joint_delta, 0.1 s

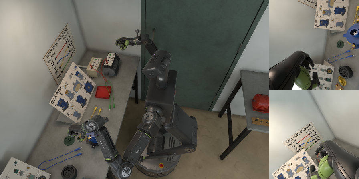R joints 5 50 47 135 72 -79 87, 402 -350 1185, 61 72 -32, 76 -65 -1, 22, tips 17 20 107, 17 70 108, 6 44 75, -10 40 66, -21 39 59. L joints 61 69 -14 117 65 -101 -14, 442 417 1172, 28 50 -82, -87 49 0, 8, tips 17 -30 106, 18 -64 108, 6 -43 75, -10 -40 66, -21 -39 60. Torso joints 406. Base. Camera -5 792 2220, 15 -59 -80, -98 -21 -3

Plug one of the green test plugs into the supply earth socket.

R479469448507503542412491t501507499i500498500m500500500r500500500l501500500 L500500500500500500500499t500500500i500500500m500500500r500499500l499500499
